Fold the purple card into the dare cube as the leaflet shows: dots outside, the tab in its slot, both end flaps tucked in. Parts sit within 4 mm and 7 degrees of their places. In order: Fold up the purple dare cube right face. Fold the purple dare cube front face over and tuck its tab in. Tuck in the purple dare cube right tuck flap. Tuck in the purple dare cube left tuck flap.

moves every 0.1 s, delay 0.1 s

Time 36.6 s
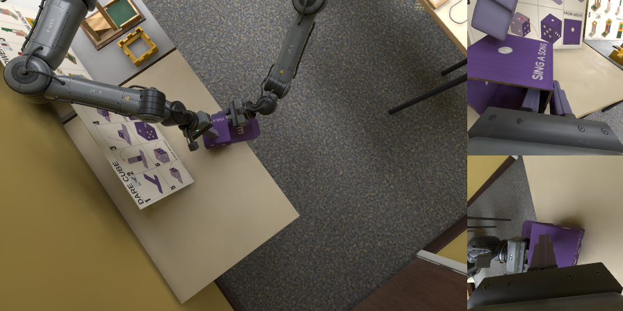C584 R489746298555582486424544453000e379667318 L485764316408536482481500598022e563691394

R501505500 L539484506501499500515
R501504500 L543490506504498498500
R500505500 L546497504508495496528
L549503500516489493500
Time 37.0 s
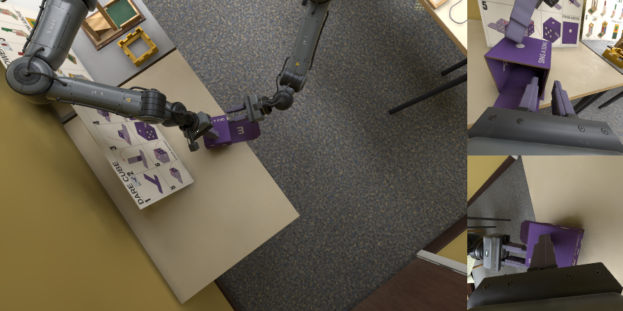C584 R489747298556582486424544453000e379668318 L501759319409538482479498598035e571685399

R499505501 L550506497523485490505e511482510
L545506494524484489500e505483504
L539507494523485489500e499485497
L532510496521487490500e495491493
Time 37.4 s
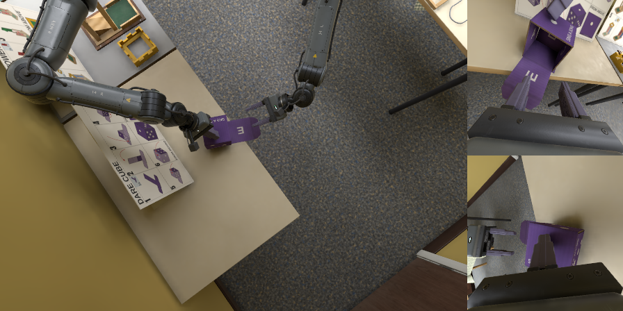C584 R489748298556582486424544453000e379668318 L523760318419555478458474587054e575678404

L527514497518488492500e492495491
L524518497516489492500e489500488
L522522497515490492500e486507486
L516525496514491493500e482513485
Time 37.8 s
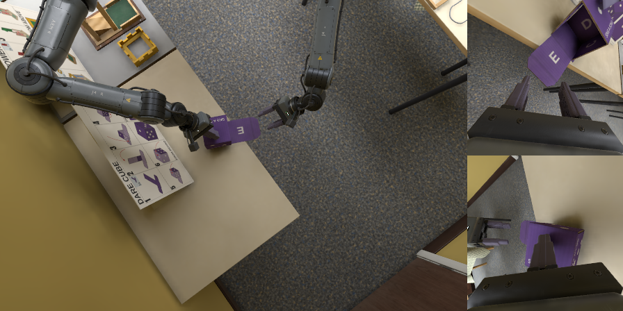C584 R489748298556582486424544453000e379668318 L536766316432571482439458567054e572676400

L511526497513492494500
R499505501 L505516499
L502504499502499499500
hold
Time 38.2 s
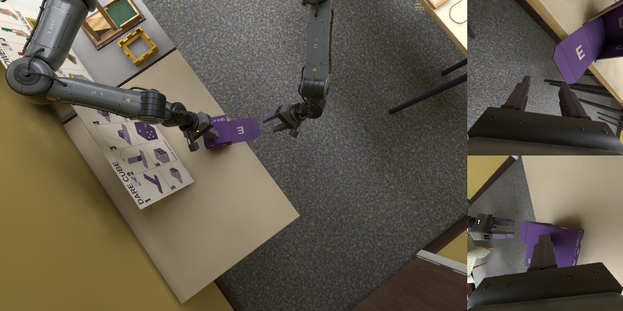C584 R489748298556582486424544453000e379668318 L541776314439578488429453552054e565682394

hold
hold
hold
L500500501
L500501502
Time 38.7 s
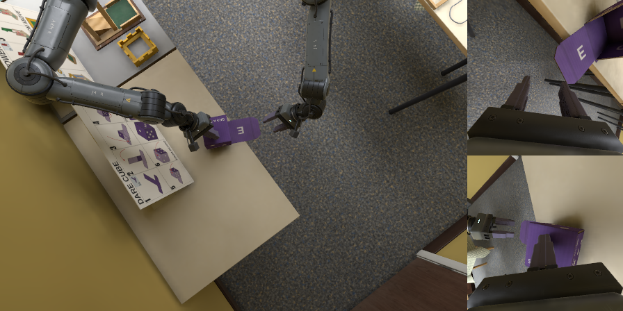C584 R489748298556582486424544453000e379668318 L541776314439579488429453551054e565682394

hold
hold
hold
L498511500
L496521498500500502500
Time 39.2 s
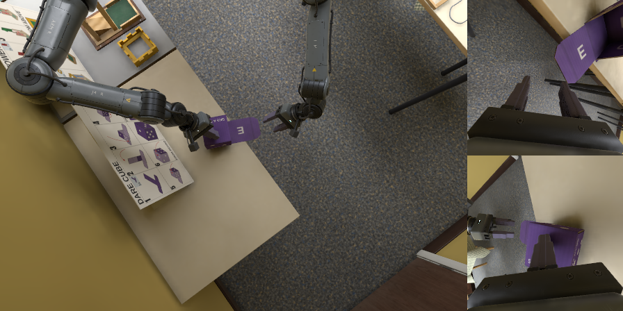C584 R489748298556582486424544453000e379668318 L541776315439579488429453551054e565682394

L492522498
L490517498499500502500
L490509499
L492500499
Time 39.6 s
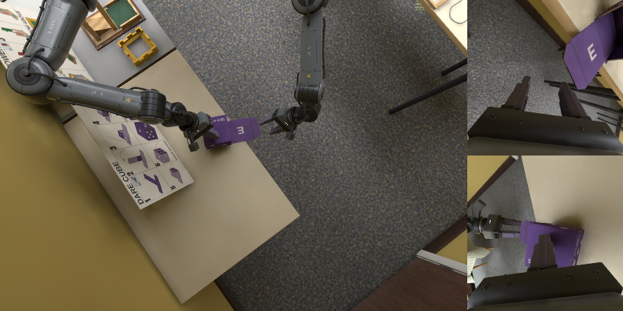C584 R489748298556582486424544453000e379668318 L538784314437577488430451552054e561690392

L494491499500500499500
L497484500500500498500
L498477500501500498500
L496473500501500498500
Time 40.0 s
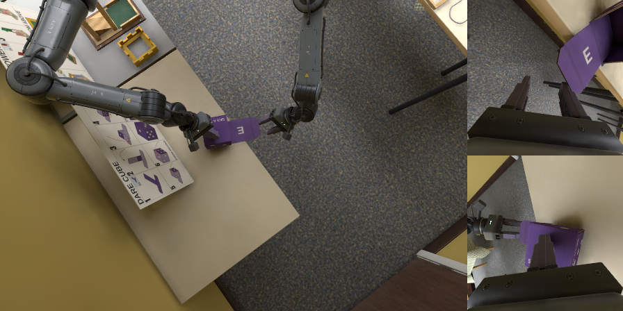C584 R489748298556582486424544453000e379668318 L536781313438578488429452552054e562686392

L492469499501500496500
L489468498501500494500
L488471498501500495500
L487474498
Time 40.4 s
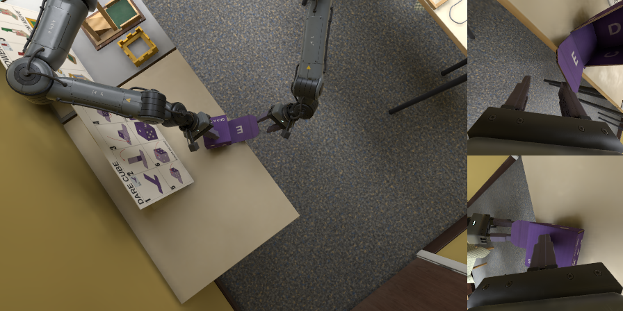C584 R489748298556582486424544453000e379668318 L533768313443581489427456551054e564674393

L486477498
L484480497500500501500
L480482497
L477483496500500501500
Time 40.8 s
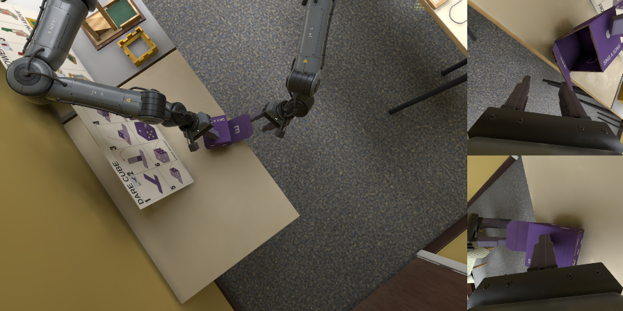C584 R489748298556582486424544453000e379668318 L527758311444582489426457551054e564667393

L476485496
L476487496
L475487496
L476489496
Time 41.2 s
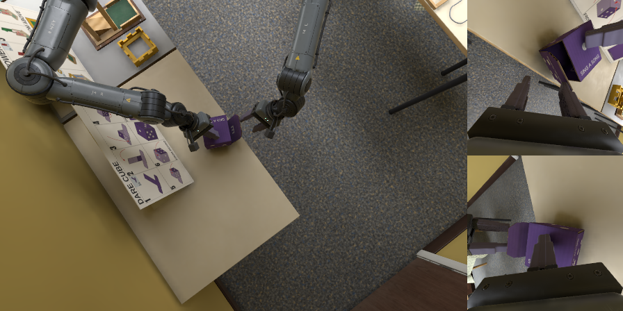C584 R489748298556582486424544453000e379668318 L516751309444582489426456551054e561664392

L478492496
L481496497
L486499498500500499500
L490500499501500498500
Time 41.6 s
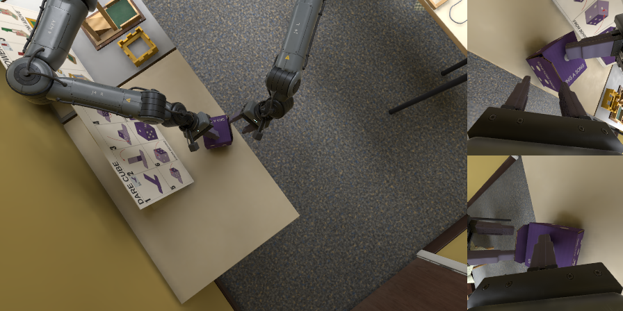C584 R489748298556582486424544453000e379668318 L507747307444582489426456551054e558662389

L496502500502500493500
L500503501502500489500
L503506502502500490500
L506509502501500492500
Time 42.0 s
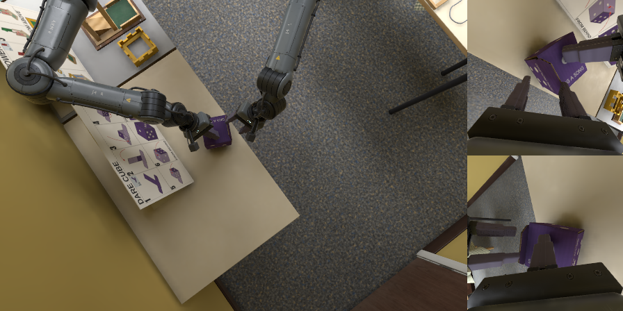C584 R489748298556582486424544453000e379668318 L505747307452587491422462550055e553659387

R499505501 L508513503
L507514503500499500500
L505513502499499507500
L503511501498500513500
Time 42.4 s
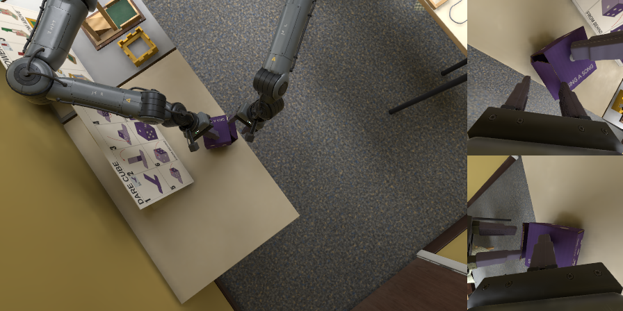C584 R489748298556582486424544453000e379668318 L507750307456589491420465550054e552659386

L502509501497500516500
L500508501496500517500
L498507500496500518500
L495505500496500518500
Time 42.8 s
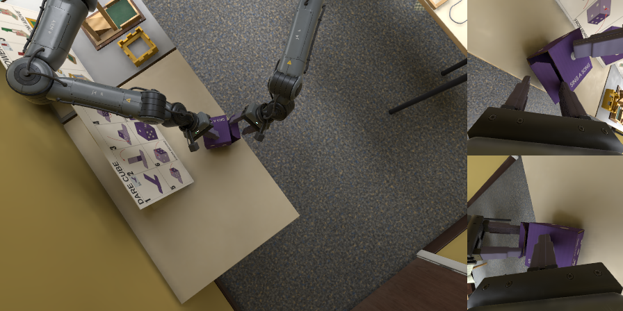C584 R489748298556582486424544453000e379668318 L508753307437577488430450552054e560669390

L493503500496499516500
L492503499497499512500
L492502499498500507500
L492501499
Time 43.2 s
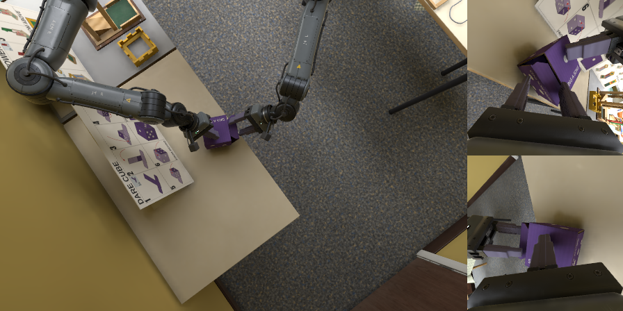C584 R489748298556582486424544453000e379668318 L505754307421559485443438554055e565680393

L494498500
L496495500500500499500
L496495500501500496500
L494494499501500493500
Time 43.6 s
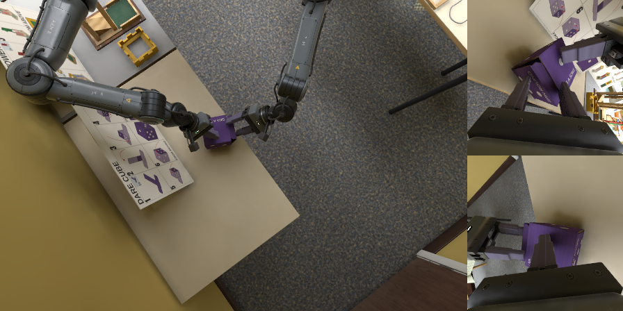C584 R489748298556582486424544453000e379668318 L502753307420558485445437555054e564681393

L491496499502500489500
L490498499503500487500
L491498499502500487500
L493498500502501488500
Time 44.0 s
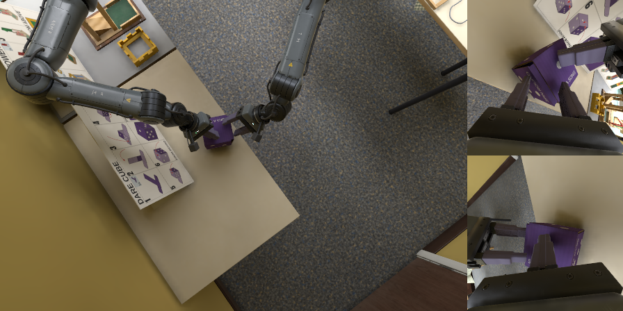C584 R489748298556582486424544453000e379668318 L500751306430570486435445552055e561673390

L495499500502501489500
L495500500502500491500
L497500500501500494500
hold
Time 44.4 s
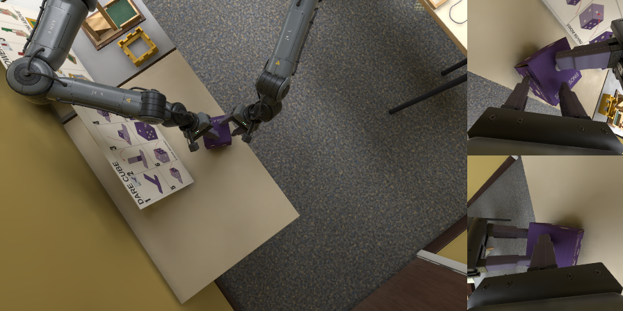C584 R489748298556582486424544453000e379668318 L498750306442581489427455551055e554666387

hold
hold
R499499501 L502495501
R497491502501500500538 L506488502500501501516
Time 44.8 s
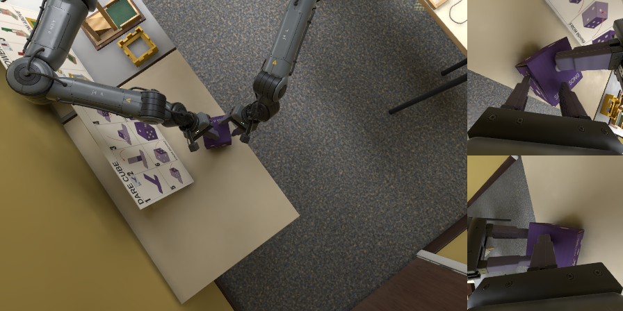C584 R489748298556582486424544453000e379668318 L498750306444582489426457551054e553665386

R491477503 L513479503
R484465504500500500540 L518471503500500500531
R479463505500500501540 L521467504
R477465505500500501540e476485512 L522467505500500500525
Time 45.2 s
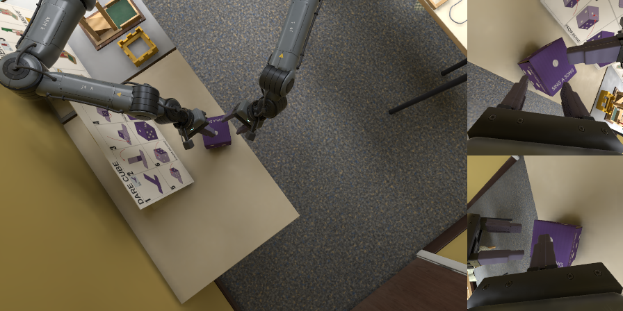C584 R485738299556582486424544453000e374665320 L503741307444582489426456551068e557659389

R479469505500500500540e479488512 L523467505
R482475505500500500540e482492511 L521470504
R490486503500499500540 L513482502
R497495501500499500540
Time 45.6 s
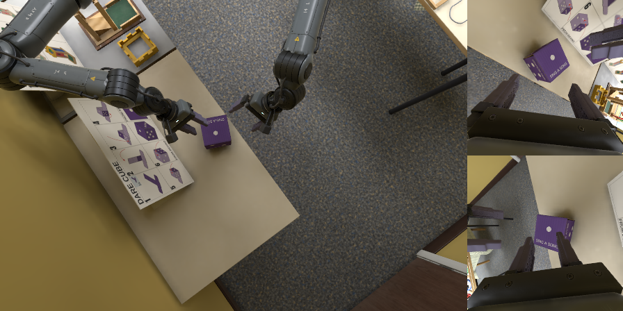C584 R476725301556582486424544453050e364660325 L512727309444582489426456551093e561651395

R500499499500500500530 L500500500
R500500499
hold
hold
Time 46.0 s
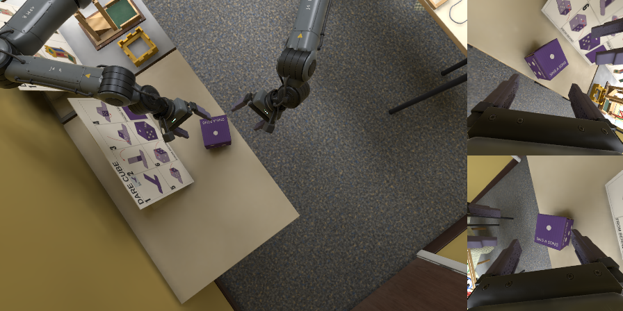C584 R475723301556582486424544452094e363659326 L513725309444582489426456551093e561650395

hold
L500501499
hold
hold
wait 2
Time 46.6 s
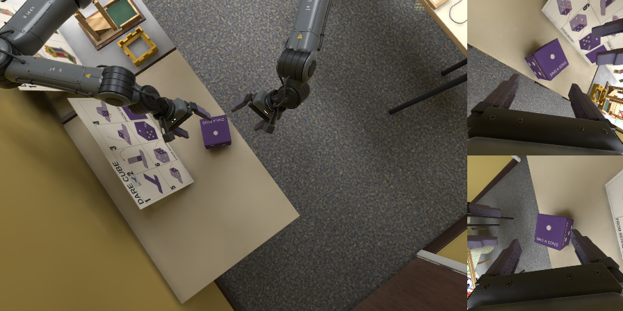C584 R475723301556582486424544452094e363660326 L513726309444582489426456551093e561650395

hold
hold
hold
hold
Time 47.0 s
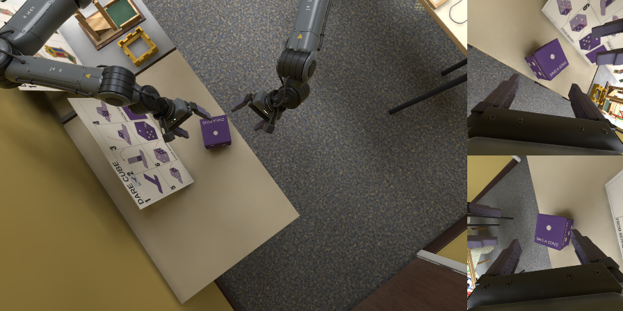C584 R475723301556582486424544452094e363660326 L513726309444582489426456551093e561650395

hold
hold
hold
hold
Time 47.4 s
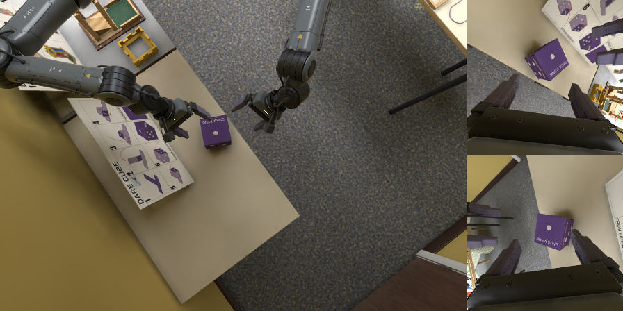C584 R475723301556582486424544452094e363660326 L513726309444582489426456551093e561650395

done
